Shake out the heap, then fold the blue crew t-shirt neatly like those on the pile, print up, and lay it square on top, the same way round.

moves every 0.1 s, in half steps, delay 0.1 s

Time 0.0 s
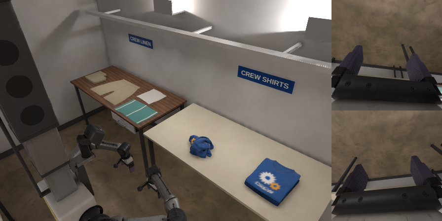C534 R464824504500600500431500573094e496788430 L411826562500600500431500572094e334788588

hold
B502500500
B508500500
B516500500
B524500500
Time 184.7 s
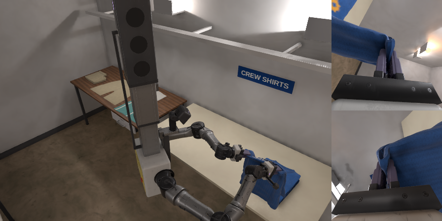C534 R647772495589531533471595489008e554788424 L614772528595528513528404504008e543775597

hold
hold
hold
hold
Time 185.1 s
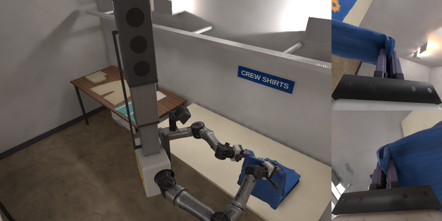C534 R647772495589531533471595489008e554788424 L614772528595528513528404504008e543775597

hold
hold
hold
hold
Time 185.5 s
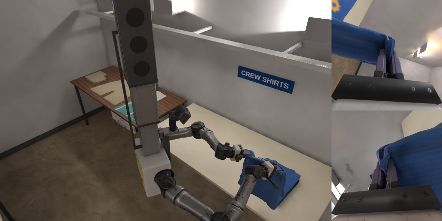C534 R647772495589531533471595489008e554788424 L614772528595528513528404504008e543775597

hold
hold
hold
hold
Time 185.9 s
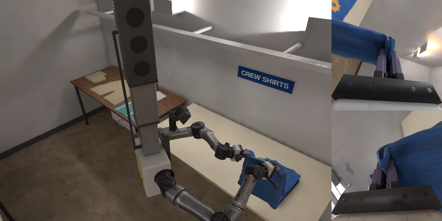C534 R647772495589531533471595489008e554788424 L614772528595528513528404504008e543775597

hold
hold
hold
hold
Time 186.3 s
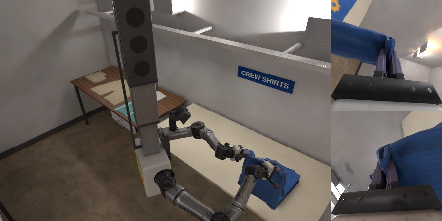C534 R647772495589531533471595489008e554788424 L614772528595528513528404504008e543775597

hold
hold
hold
hold
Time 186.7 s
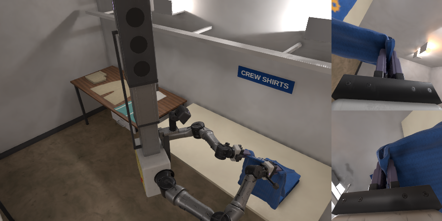C534 R647772495589531533471595489008e554788424 L614772528595528513528404504008e543775597

hold
hold
hold
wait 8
R518500511 L517500518
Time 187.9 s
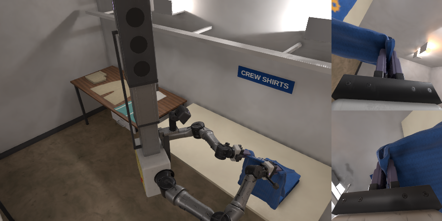C534 R647772495589531533471595489008e554788424 L614772528595528513528404504008e543775597

R535502528501502497500 L535500534501500497500
R552504546502502495500 L554500551501500496500
R561504553502504493500 L561502559501500496500
R567504559502504493500 L568504568501500496500e500508538
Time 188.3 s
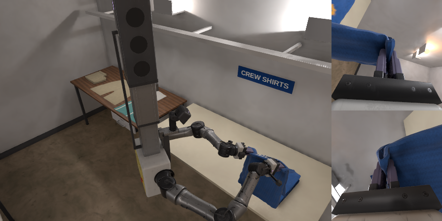C534 R654772502590529533473596490008e559788430 L621772535596526513526403503008e543776600

R570504563502502493500 L570504569500502494500e501504534
R572504562502502493500 L573502572500502494500
R573506564502502493500 L573502572501500496500
R572504562502502493500 L572502573501500496500
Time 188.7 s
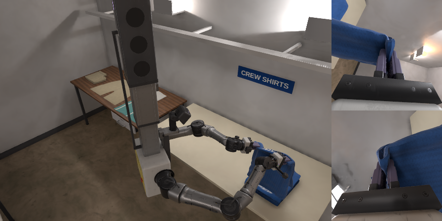C534 R667773513591525533476597491008e569788445 L634773546596523513523403503008e544778606

R573504564504502492500e536492591 L572504573500500494500
R571504564504504492500 L572504573502500493500
R571502564502504493500 L572504573502500493500
R567504559502502493500 L566504568
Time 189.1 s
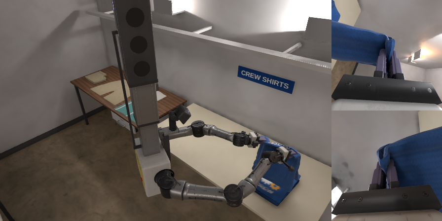C534 R683774529592520533481598493008e577787464 L650774562597519514519402503008e544780607

R563502554 L560502564501500496500
R550502542502502495500 L549502551501500496500
R538500529 L537502540501500496500
R521502512 L519502525
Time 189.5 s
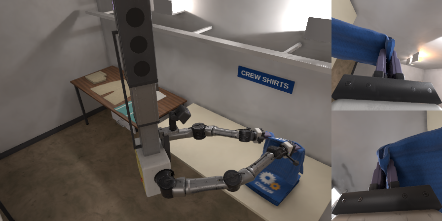C534 R695774540593516534485599495008e580784488 L662774573598517515517401502008e544781602

R510500503
hold
hold
hold
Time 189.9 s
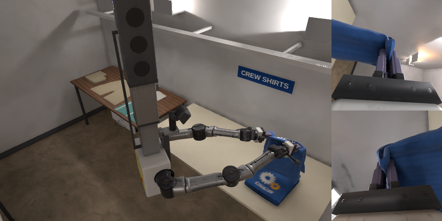C534 R697774541593516534485599495008e580783495 L663774574598516515516401502008e544782600

hold
hold
hold
hold
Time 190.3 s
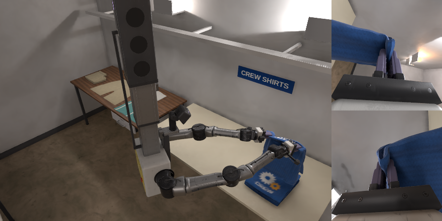C534 R697774541593516534485599495008e580783495 L663774574598516515516401502008e544782600

hold
hold
hold
hold
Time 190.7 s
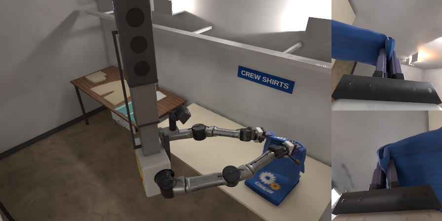C534 R697774541593516534485599495008e580783495 L663774574598516515516401502008e544782600

hold
hold
hold
hold
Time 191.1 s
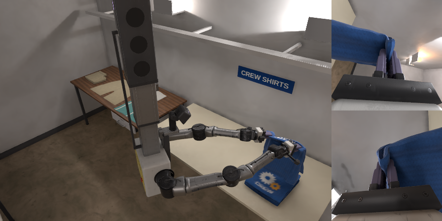C534 R697774541593516534485599495008e580783495 L663774574598516515516401502008e544782600

hold
hold
hold
hold
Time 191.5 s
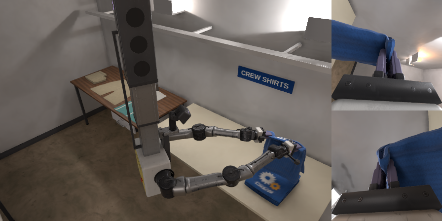C534 R697774541593516534485599495008e580783495 L663774574598516515516401502008e544782600

hold
hold
hold
hold
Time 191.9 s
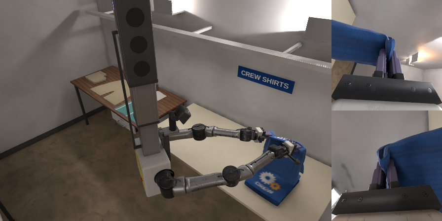C534 R697774541593516534485599495008e580783495 L663774574598516515516401502008e544782600

hold
hold
hold
R501504497 L502502506
R501520496 L501518504
